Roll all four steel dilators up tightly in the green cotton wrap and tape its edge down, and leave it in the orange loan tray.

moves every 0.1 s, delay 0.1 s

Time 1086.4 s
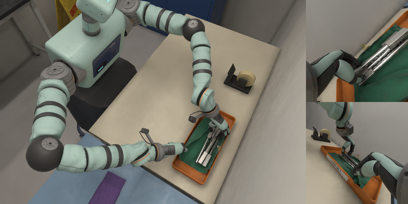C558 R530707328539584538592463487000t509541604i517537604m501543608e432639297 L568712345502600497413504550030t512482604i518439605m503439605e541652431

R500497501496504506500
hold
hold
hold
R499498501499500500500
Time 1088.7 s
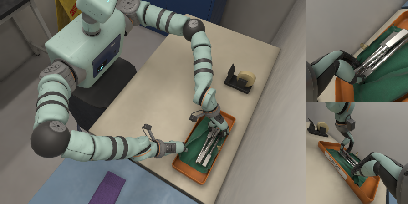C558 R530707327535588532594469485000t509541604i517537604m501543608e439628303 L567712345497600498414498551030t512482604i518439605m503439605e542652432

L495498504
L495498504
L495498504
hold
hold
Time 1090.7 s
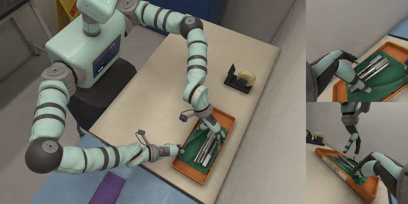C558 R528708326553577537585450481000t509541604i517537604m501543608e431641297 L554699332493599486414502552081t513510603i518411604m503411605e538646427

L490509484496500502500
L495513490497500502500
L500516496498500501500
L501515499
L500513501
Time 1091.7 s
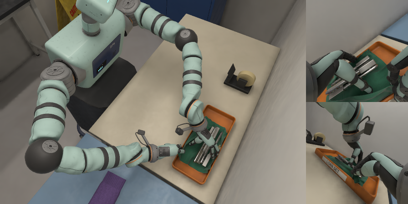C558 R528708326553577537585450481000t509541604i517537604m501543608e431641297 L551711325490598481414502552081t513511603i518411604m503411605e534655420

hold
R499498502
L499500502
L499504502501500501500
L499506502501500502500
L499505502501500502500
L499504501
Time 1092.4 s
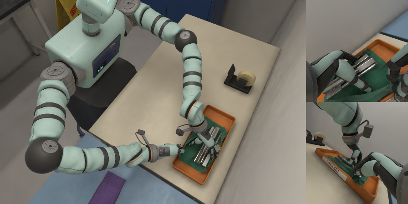C558 R528708327553577537585450481000t509541604i517537604m501543608e431641297 L551714325488598483414499552081t513511603i518411604m503411605e533657419

L499503501
L500502502
L500502502
L499502502
Lm501498499
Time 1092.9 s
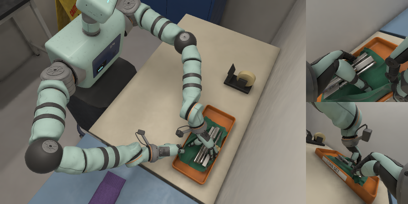C558 R528708327553577537585450481000t509541604i517537604m501543608e431641297 L551716325488598483414499552081t513511603i518411604m503411606e533658419

hold
hold
Li499501500
hold
hold
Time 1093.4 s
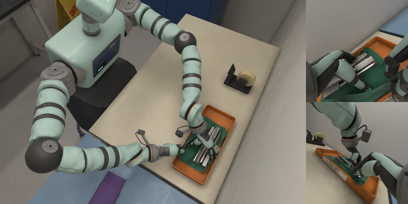C558 R528708327553577537585450481000t509541604i517537604m501543608e431641297 L551716325488598483414499552081t513511603i518411604m504411605e533658419

hold
Lm500499500
hold
Li501504501
Li501505502
Li502507502
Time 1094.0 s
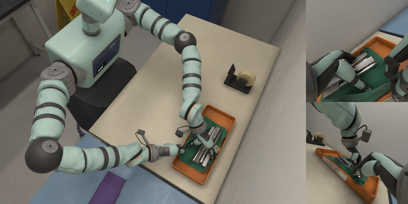C558 R528708327553577537585450481000t509541604i517537604m501543608e431641297 L551716325488598483414499552081t513511603i518412604m504411605e533658419

Li502506502
Li501502500m500498500
hold
hold
Li501501500
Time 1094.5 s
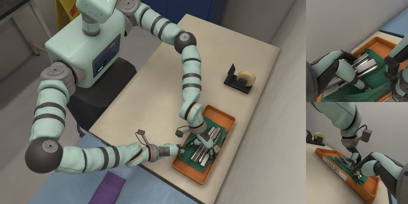C558 R528708327553577537585450481000t509541604i517537604m501543608e431641297 L551716325488598483414499552081t513511603i520416605m504410605e533658419

Li501502501
hold
hold
Li500503500
hold
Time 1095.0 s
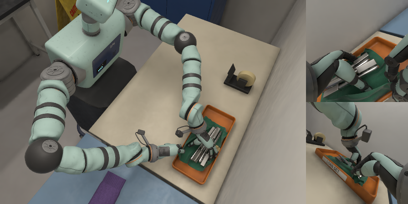C558 R528708327553577537585450481000t509541604i517537604m501543608e431641297 L551716325488598483414499552081t513511603i520417606m504410605e533658419

Lt501497501i500502500
Lt502490502
Lt502482503i501501500
Lt502483503i501503500
Lt501484501
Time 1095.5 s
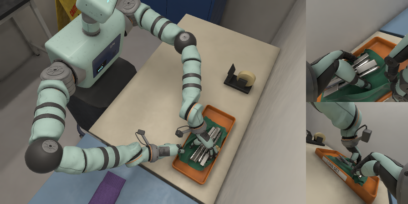C558 R528708327553577537585450481000t509541604i517537604m501543608e431641297 L551716325488598483414499552072t515499606i521418606m504410605e533658419

Lt501484500
Lt502484499
Lt501485499i500502500
Lt501490499i500503500m500498500
Lt500495500i500504501m500497500
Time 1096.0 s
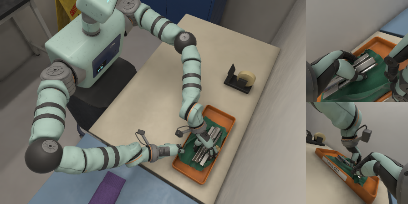C558 R528708327553577537585450481000t509541604i517537604m501543608e431641297 L551716325488598483414499552052t517479606i521420605m504410605e533658419

Lt499500500
hold
hold
Li500502500m501498499
L501499501t495513498i496512499m500524500
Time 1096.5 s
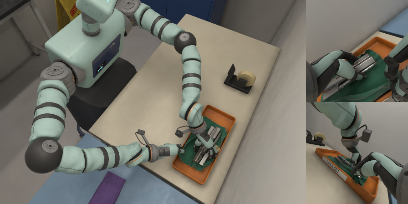C558 R528708327553577537585450481000t509541604i517537604m501543608e431641297 L551716325488598483414499552052t516480606i522421606m504409605e533658419

Lt495515497i496513499m500528499
L501499501t495515496i496513498m500530497
L501499500501501501500t498507498i497508498m500519496
L501497500502501501500t500501500i499504499m500507498
L500496501502500501500t501492501i500502500m500499500
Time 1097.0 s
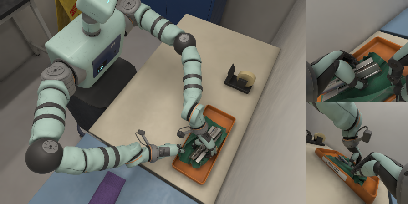C558 R528708327553577537585450481000t509541604i517537604m501543608e431641297 L552716325487598484415498552046t511496603i517436604m504439603e532659418

L500495501502500501500t502487501i501503501m500496502
L501495500503500502500t501495501i501494502m500492502
L501495500503500502500t501498500m500492501
L501495500503500501500i501493500m500495500
L501496500503500501500i500498500
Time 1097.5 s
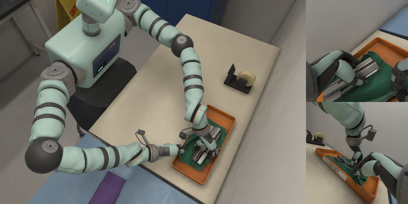C558 R528708327553577537585450481000t509541604i517537604m501543608e431641297 L552715324484598489415492552046t513490604i518432606m504431605e530659416

L500496500502500501500m500501500
L501496501502500501500
hold
L499498502
hold
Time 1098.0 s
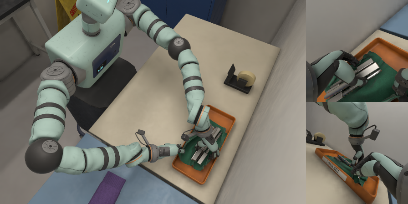C558 R528708327553577537585450481000t509541604i517537604m501543608e431641297 L553714323482598493415488552047t513490604i518431606m504431605e527660413

Lt500500501
hold
hold
L499497503
hold
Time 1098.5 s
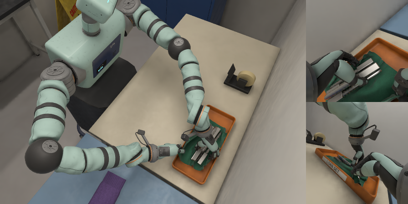C558 R528708327553577537585450481000t509541604i517537604m501543608e431641297 L553714323482598493415489552048t513491605i518431606m504431605e527659413

hold
Lt500500499
hold
Lt499504499i500505499m500505500
Lt501491500i500505500
Lt501490501
Lt501489501
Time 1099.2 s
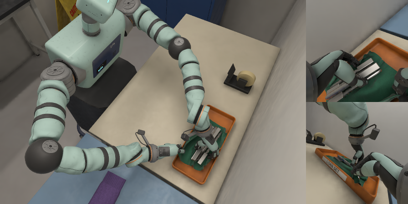C558 R528708327553577537585450481000t509541604i517537604m501543608e431641297 L553714324482598493415489552042t513490604i518435605m504435605e527659413

Lt501487499
Lt500486499m499502500
Lt500486498
Lt500486498i500501499m499503500
Lt500486497
